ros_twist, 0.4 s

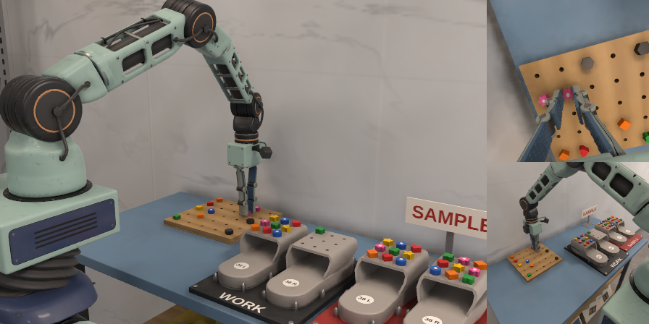R 635 23 40, 0 -1 -100, -100 -2 0, 20. Base. Camera -497 -849 536, 76 60 -25, 61 -79 -1

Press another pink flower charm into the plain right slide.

twist: {linear: {x: -0.007, y: -0.015, z: 0.049}, angular: {x: 0.00, y: 0.00, z: 0.00}}
gripper: {position: 0.010}
cmd_vel: {linear: {x: 0.000, y: 0.000}, angular: {z: 0.000}}
